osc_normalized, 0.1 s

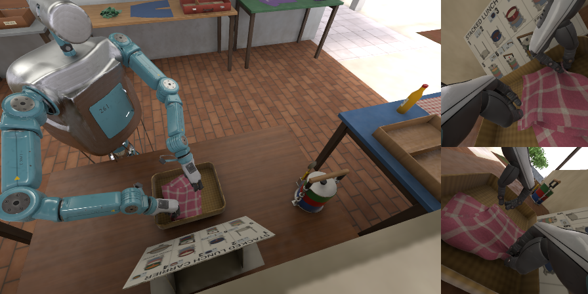R 536 -269 827, 0 -1 -100, 88 48 0, 0, tips 16 34 124, 22 48 125, 2 46 125. L 578 -133 850, 5 -6 -100, -87 49 -7, 5, tips 15 -38 123, 22 -60 125, 3 -57 125. Base. Camera 824 -481 1664, -21 58 -79, 94 35 1

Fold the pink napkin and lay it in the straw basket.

[0.000, 0.000, 0.000, 0.000, 0.000, 0.000, 1.00, 0.000, 0.000, 0.000, 0.000, 0.000, 0.000, 0.000, 0.000, 0.000, -0.020, 0.005, 0.005, -0.054, -0.077, -0.056, 0.33, 0.000, 0.000, 0.000, 0.000, 0.000, 0.000, 0.002, -0.022, -0.004, 0.000, 0.000, 0.000]
